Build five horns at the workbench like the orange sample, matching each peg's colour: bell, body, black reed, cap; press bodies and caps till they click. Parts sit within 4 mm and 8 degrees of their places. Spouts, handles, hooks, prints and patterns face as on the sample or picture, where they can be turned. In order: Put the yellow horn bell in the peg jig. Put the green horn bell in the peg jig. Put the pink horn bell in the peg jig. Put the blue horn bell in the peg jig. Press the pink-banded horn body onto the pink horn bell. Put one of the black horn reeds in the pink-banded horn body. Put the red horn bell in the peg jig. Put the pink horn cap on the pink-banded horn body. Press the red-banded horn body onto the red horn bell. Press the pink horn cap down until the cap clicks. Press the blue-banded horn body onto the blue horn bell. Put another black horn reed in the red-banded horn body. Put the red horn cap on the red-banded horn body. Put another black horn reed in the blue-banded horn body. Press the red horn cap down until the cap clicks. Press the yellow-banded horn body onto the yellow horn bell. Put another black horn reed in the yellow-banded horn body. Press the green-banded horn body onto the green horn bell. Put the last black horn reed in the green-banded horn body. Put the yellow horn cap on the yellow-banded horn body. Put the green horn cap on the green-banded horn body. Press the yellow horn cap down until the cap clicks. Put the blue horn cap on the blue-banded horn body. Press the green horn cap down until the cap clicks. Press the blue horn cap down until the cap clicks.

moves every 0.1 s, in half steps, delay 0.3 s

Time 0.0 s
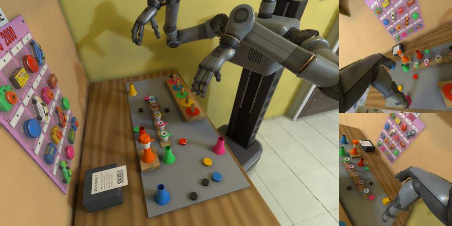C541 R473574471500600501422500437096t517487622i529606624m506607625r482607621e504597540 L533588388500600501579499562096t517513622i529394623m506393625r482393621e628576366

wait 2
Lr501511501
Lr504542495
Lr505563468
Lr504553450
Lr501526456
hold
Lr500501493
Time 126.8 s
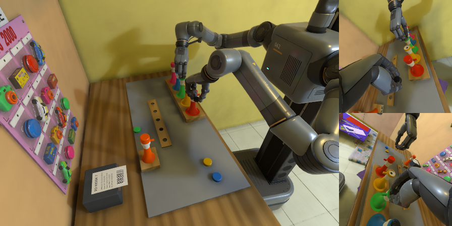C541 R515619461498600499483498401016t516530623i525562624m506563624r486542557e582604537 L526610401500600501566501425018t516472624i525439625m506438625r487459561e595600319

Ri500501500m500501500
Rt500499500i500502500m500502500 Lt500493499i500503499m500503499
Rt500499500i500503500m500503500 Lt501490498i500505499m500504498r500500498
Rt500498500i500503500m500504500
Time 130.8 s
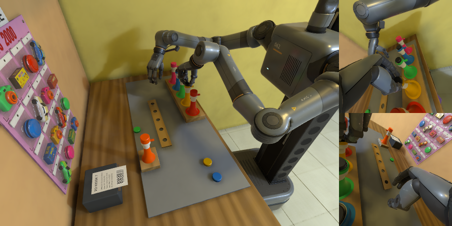C541 R480629469499600500451499413040t516519624i526575625m506576624r487540567e569604526 L521618443499600503564503423019t516474624i525439625m506439625r487459565e574601347

Lt500503500i500497500m500497500
Lt500503500i500497500m500496500
L500498500t500507500i501490500m500489501r500500501
R498500496 L500490500t500504500m500488501r500500502
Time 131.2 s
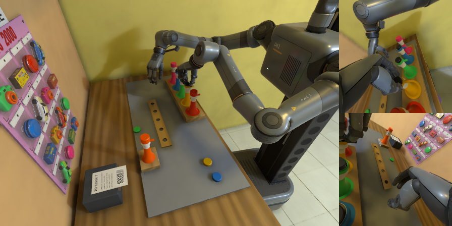C541 R480629469499600500451499413040t516519624i526575625m506576624r487540567e569604526 L521618443499600502564502423022t516476624i525437625m506438624r487459564e574601347

R493500479502504499500 L500474496t500501499m500488500
R487500457502508499500 L498458488i500498500m500497500r500500502
R480502432500510500500 L492452463m500502500
R474504412500512500500 L488458434t500502500i500498500m500501500
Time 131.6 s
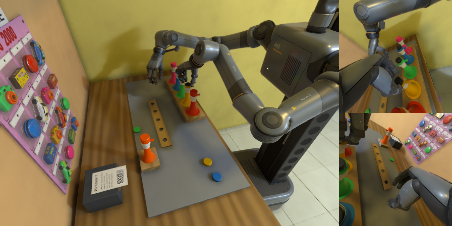C541 R480629468499600500450499414040t516519624i526575625m506576624r487540567e569604525 L521616443500600502564502423037t516480624i526428625m506426625r487459565e574600347

R469504403500514500500 L487476412t500503500i500497500m500499500
R469504399501514502500 L488496400
R469506399501514502500 L492512398
R470506400500514500500 L497520400
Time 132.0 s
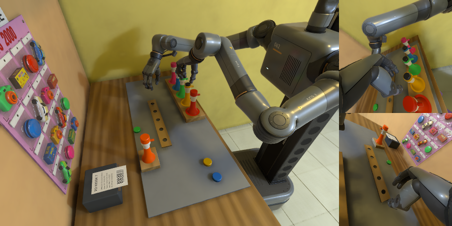C541 R474630450499600500442500418040t516519624i526575625m506576624r487540567e561604514 L519607431499600502563502423038t516480624i526426625m506426624r487459566e576597339

R470508400500514500500 L504526401497500499500
R468510401501514502500 L507528401
R468512401501514502500 L511532404
R471516402500514500500 L516534406
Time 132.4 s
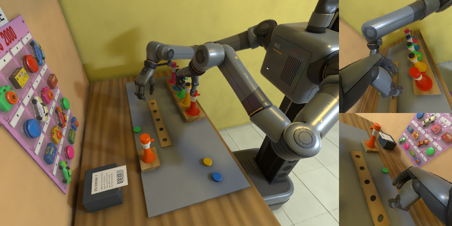C541 R467631428500600501434500425040t516519624i526575625m506576624r487540567e554603497 L518611409499600502564502423041t516482624i526425625m506425625r487459566e587600326

R473524406500514500500 L520536406
R474528416501514502500 L524538408
R482532440501510502500 L527542409497500499500
R491532466499506503500 L529542413
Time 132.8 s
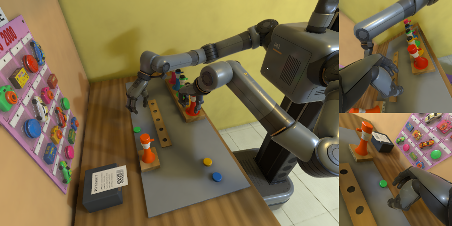C541 R461635408500600502427501432040t516519624i526575625m506576624r487540567e550598476 L521619388499600502564502423041t516482624i526425625m506425625r487459566e601602315

R493520488 L532544415
R497508499 L535544421
L537548424499500498500e569486477
L533548430
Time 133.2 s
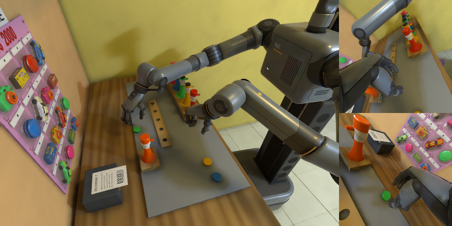C541 R458640399499600502423501436040t516519624i526575625m506576624r487540567e551595464 L527628368499600502564502423041t516482624i526425625m506425625r487459566e618602308

L525544448
L515536472
L508520489
hold
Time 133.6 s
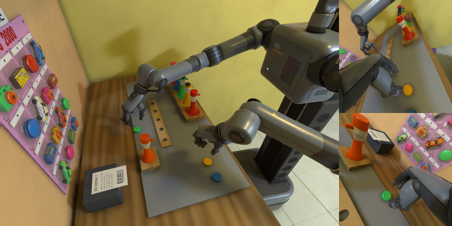C541 R458640398498600502423500436040t516519624i526575625m506576624r487540567e551595464 L534638353500600502564502423041t516482624i526425625m506425625r487459566e631600304

L500500500
hold
hold
R502522499 L501522502
R503542496 L499542503
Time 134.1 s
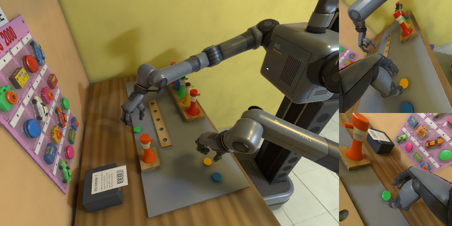C541 R458640399498600502423500436040t516519624i526575625m506576624r487540567e551595464 L535641352500600501564501423041t516482624i526425625m506425625r487459566e633600304

R501548497 L500548500
R500540500 L499540498498500501500
R502534499 L500534500
R501524502 L501524502
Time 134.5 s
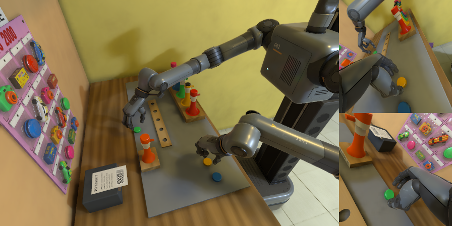C541 R458647398499600502423500436040t516519624i526575625m506576624r487540567e552597462 L535648352500600501564501423041t516482624i526425625m506425625r487459566e633603305

R500512500
R500504500 L500504500
hold
Rt501499500
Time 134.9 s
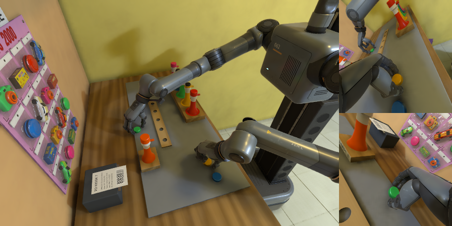C541 R458653398498600502423500436040t516518624i526576625m506576624r487540567e553598460 L535653352499600501564501423041t516482624i526425625m506425625r487459566e634605306

Rt501503500i500499499m500498500 Lt500497500i500504500m500503500
Rt501506500m500496500 Lt500494500i499506500m500505500
Rt500505500i500499500m500496500 Lm500505500
R499500498i500501500m500496500 L502506499t500495500i499507499m500505500
Rt500505500m500496500 Lt500496500i499507499m500505500
Rt500505500m500496500 L501506497t500496500
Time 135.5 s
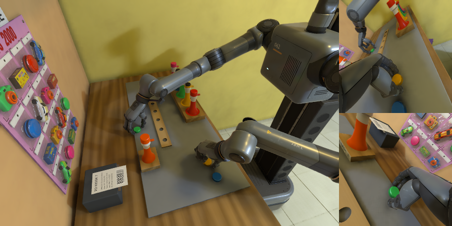C541 R459653398499600502423500436037t516520624i526575624m506573624r487540567e553598460 L535653352499600501564501423035t516479624i526426625m506428625r487459566e633605306

Rm500496500 Lt501487497i499507499m500506498r500500499
Rt501507498i500496500m500497499 Lt503473491i499512496m500512494r500500497
R500498500t502520494i499489499m500491497r500500497 L500502500t503469488i499515495m500514493
R500478500t504532488i499483497m500485494 L500482500t503474491i499513496m500512495r500500497
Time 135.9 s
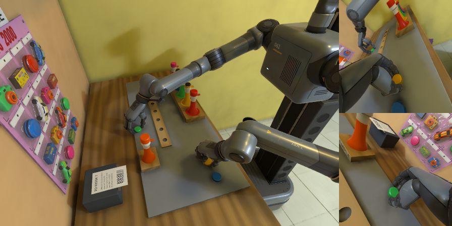C541 R459652398499600502423500436032t516524624i526576624m506569624r487540567e553598460 L535653352499600500564501423028t517476624i525431625m506432625r487459566e633605306

R498452501t503532487i499485496m500482492r500500497 L498456505t502476492i499514496m500513495r500500497
R498424501t503530488i499485496m500481492r500500497 L489432522t502480494i499512497m500512496
R502406504499498498500t502523492i499488497m500484494r500500497 L479422542t502483495i499510497m500510497r500500497
R504400516t502520494i499490498m500486495r500500497e483468536 L470428563t502484496i499510498r500500497
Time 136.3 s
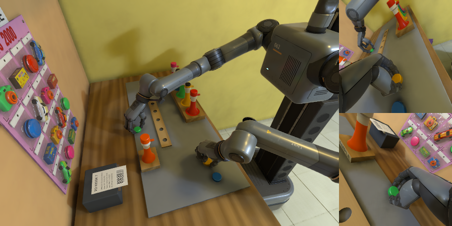C541 R458649398499600502424500436025t517529622i526571624m506569624r487540564e552597462 L535650352500600501564501423025t516473623i525432624m506432624r487459563e633604305

R509408534500498500500t502519494i499491498r500500497 L464442578i499509498m500509497
R516426561500496500500t502518495i499492498m500487496 L462452588t502484496r500499497
R523444583500494500500r500501497 L464454591t502485496i499508498m500508498
R528462596500492500500t502520494m500487495 L467456592
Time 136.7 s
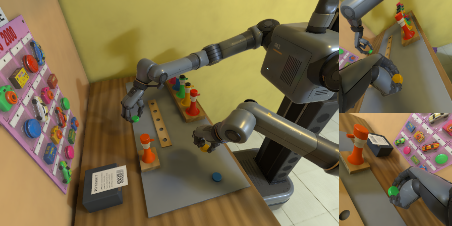C541 R459630400499600502424500435025t517528623i526571624m506569624r487540561e549592470 L530635362500600500564500423026t516474623i525432624m506432624r487459559e621602307

R530470600501492497500 L471458592m500507498r500499499
R531474601501494497500t502520494r500501499 L477458594503500501500i499507498
R530476600500492500500 L480458594t501486496
R530476600500492500500 L484458594t501486497r500499500
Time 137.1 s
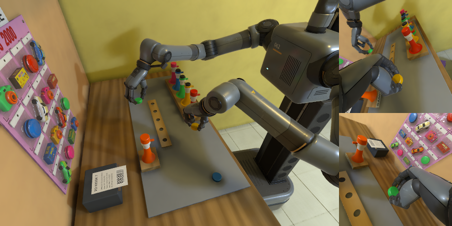C541 R464619418498600501427500432025t517527623i526570624m506568624r487541558e550596490 L522625382500600500564500423026t516474623i525432624m506432625r487458557e604603314

R530476600499492498500 L489458596i499508498m500508497
R530476600501494497500t501519495i500493499m500488496r500501499 L492458597t502484496m500509497
R530476600501494497500 L498460598t502483496
R530476595499492498500 L502462598501500502500m500508497
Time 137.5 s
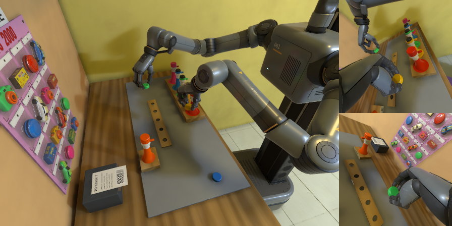C541 R471613439498600501431499428025t517527623i526570624m506568624r487542557e556599507 L518616403500600501564500423026t516475623i525432624m506432625r486457556e589601325

R529478589500492500500t501518495e532490557 L507464598
R522482572t502517495i500494499m500489496e526488545 L512470595
R515486551499498498500t501516496 L515478589
R506494524499498498500t501515496i500495499 L513494568t501485496
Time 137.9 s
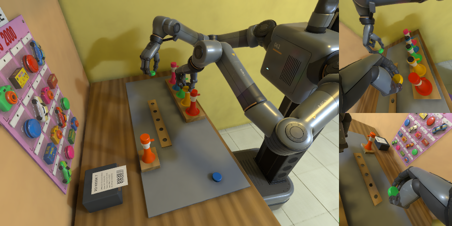C541 R477608460499600501434500425025t516527623i526570624m506568625r486543556e563598521 L518608424500600500563500423026t516474623i525432624m506433624r486457556e577596338

R501498506m500490496 L508508541
Rt501515496 L505510518
Rt501514496
hold
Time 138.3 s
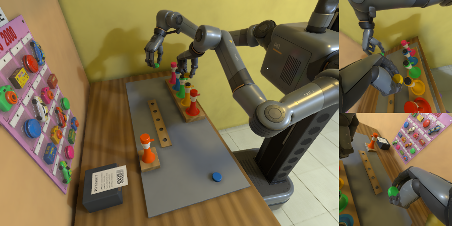C541 R480606469499600501436500423025t516527623i526570624m506568625r486543556e565597525 L520605442500600500563500423026t516474623i525432624m506433624r486457556e571594348

hold
Rt501515496
Rt501516495m500490496
Rt501517495
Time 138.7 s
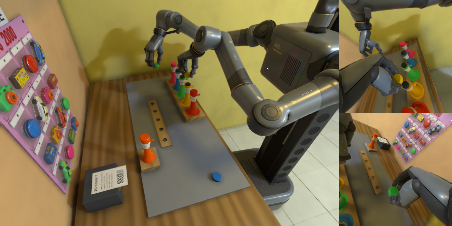C541 R480605469499600501436500423026t516527623i526570624m506568624r486543556e565597525 L521606443500600501564501423026t516474623i525432624m506433624r486457556e571594349

Rm500489496
Rt502518495i500494498 L500504500
Ri500493498m500488496 L502520499
L501538497
Rt502519494 L501544497
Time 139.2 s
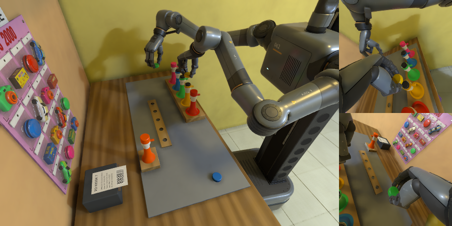C541 R480605469499600501436500423025t516527623i526570624m506568624r486543556e565597525 L521606443500600501563501423026t516474623i525432624m506433624r486457556e571595349

Rt502520494i500493499m500487495 L502540499502500499500
L502532499
L500520500
L500510500
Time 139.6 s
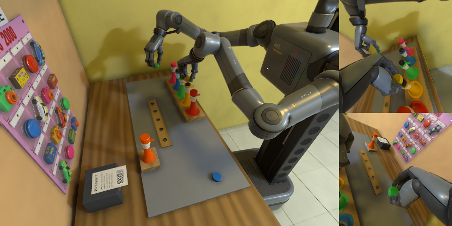C541 R480605469499600501436500423025t516527623i526570624m506568624r486543556e565597525 L521613443500600501563501423026t516474623i525432624m506433624r486457556e573599347

hold
Rt502518494m500488495
hold
Lt501489497i500506499m500506498
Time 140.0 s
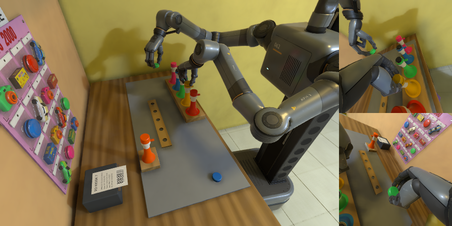C541 R480605469499600501436500423025t516527623i526570624m506568624r486543556e565597525 L521617443500600501564501423026t516474623i525432624m506433624r486457556e574601347

L500502500t500496499i500502499m500502499
Rt501519494 Lt500501500i500499500m500499500
Lt500501500i500498500m500499500
Lt500501500i500498500m500498500
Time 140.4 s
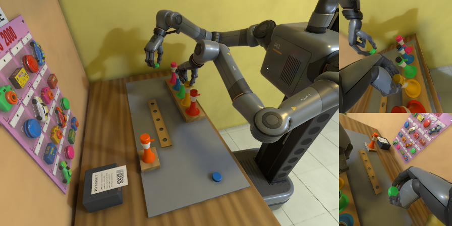C541 R480605469499600501436500423025t517527623i526570624m506568624r486543556e565597525 L521617443500600501564501423026t516475623i525432624m506433624r486457556e574601347

L500502500t500502500i500498500m500498500
Lt500506500i501495500m500494500r500501502
Li500495500m500494500r500501505
L502498499t501504500r500501505
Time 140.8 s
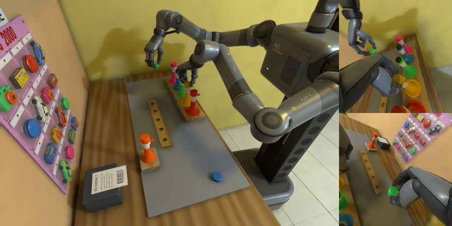C541 R480605469499600501436500423025t516527623i526570624m506568624r486543556e565597525 L521618443500600501564501423030t516477623i526430624m506430624r486457556e574601347

L502492499t501501500r500501505
L500486500r500501505
L499480503r500501504
L496480505r500501503
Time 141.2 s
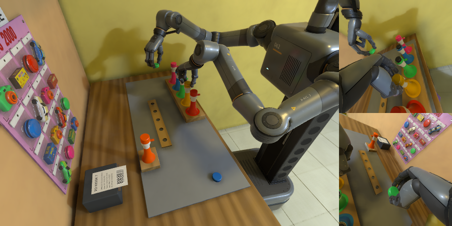C541 R480606469499600501436500423025t516527623i526570624m506568624r486543556e565597525 L521618443500600501564501423041t516482623i526425624m506424625r487458561e574601347

L490488512500502500500
L485496519501502502500
L483502523r500500501
L483506523503500501500
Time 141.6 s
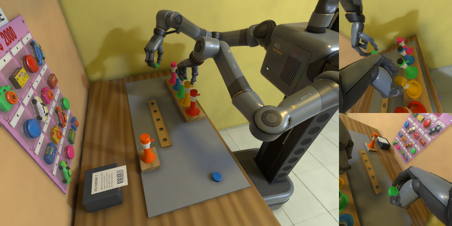C541 R480605469499600501436500423025t516527623i526570624m506568624r486543556e565597525 L520614443500600501563501423041t517482623i526425624m506424625r487459566e573599349

L489512513
L496516505
L497522499
L497530499
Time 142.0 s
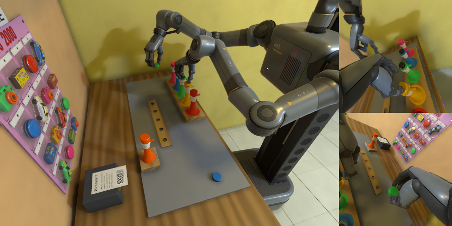C541 R480605469499600501436500423025t516527623i526570624m506568624r486543556e565597525 L517614448499600503563502422042t517483623i526425624m506424625r487460567e571598352

L495536498t500497500
L493544499
L493546499t501496501
L492550497t501495501
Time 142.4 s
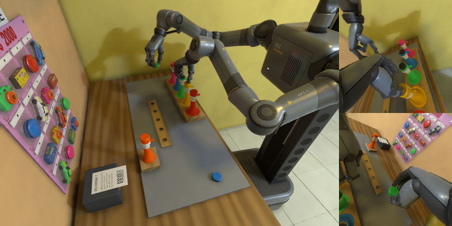C541 R481605469499600501436500423025t516527623i526570624m506568624r486543556e565597525 L517615448499600503563503422044t516484623i526425624m506424625r487460567e571598353

Lt501494501
L494546497
L492506502500500500500t501496501i500498500m500499500
Lt501496501
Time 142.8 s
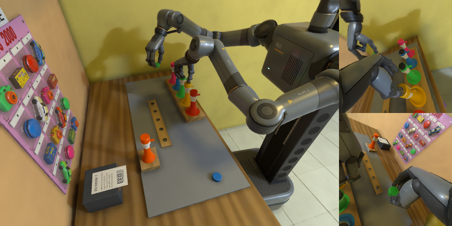C541 R481605469499600501436500423025t516527623i526570624m506568624r486543556e565597525 L517615448500600501563501422044t516485623i526425624m506424625r487460567e571598354

L490506503t501498501
Lt500501500m500499500
hold
hold
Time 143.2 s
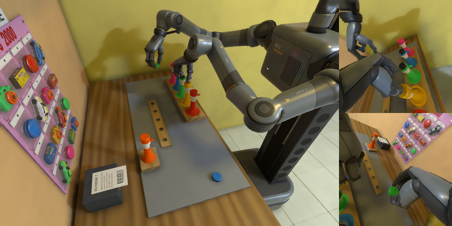C541 R480606469499600501436500423025t516527623i526570624m506568624r486543556e565597525 L515615449501600500563499422043t518482624i526423624m506423625r487460567e570597354

Rt502519495i500492498m500487495 L504502495504500503500t499499500i500502500m500502500
R502502499 L508494489506498503500t499499500
R520496494500498500500 L506482481
R540490490500494500500 L498472470
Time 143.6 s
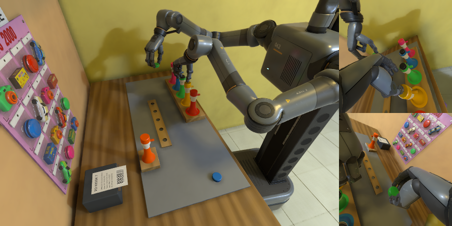C541 R480605469499600501436500423025t516527623i526570624m506568624r486543556e565597525 L516615449500600501563501422043t518482624i526423624m506423625r487460567e571598353

R563484487500490500500 L490480447501498502500t500501500
R579482483500488500500t501512497i500496499m500491496 L484494418500496500500
R588484478500488500500t501513497i500496499m500490496 L484506400500496500500
R592488477500488500500t501515496i500495499 L487514394500496500500
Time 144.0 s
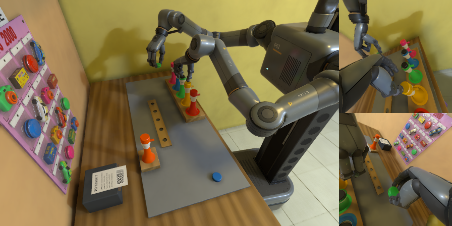C541 R486604467499600501438500421025t516527623i526570624m506568624r486543556e568598528 L516611444498600504563504423040t517481624i526425624m506425625r487460567e573598348

R588498478499488498500t502519495i500493499m500488496 L493518393499494498500
R581510482501488497500t502521494i500493498 L498520393499494498500
R555522489501492497500 L503524394497496499500
R529528494499496498500t502520494 L508526394497496499500
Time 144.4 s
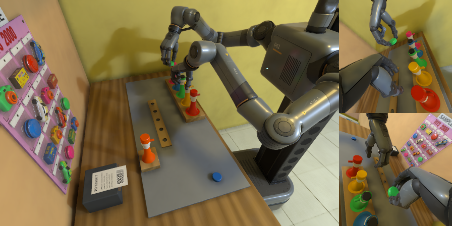C541 R505601463498600500445499416026t516526623i526570624m506568624r486543556e576601534 L512613422498600504566504425041t517482624i526425624m506425625r487460567e581600334

R512518496t502519494 L513526396499494498500
R504506498t501513497i500496500m500490497 L518528398499494498500
L524528399499496498500
Ri500496499 L530530398499496498500
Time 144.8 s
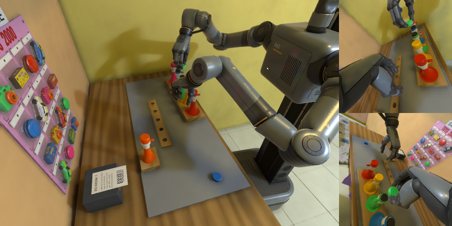C541 R515606461499600500449499414025t516527623i526570624m506568624r486543556e581604536 L513618399498600503569504428041t517482624i526425624m506425625r487460567e594603321

Rm500490496 L534532401499496498500
L537532404499496498500e582486459
Rt501512497m500491496 L541532406500496500500
L545532409498496501500
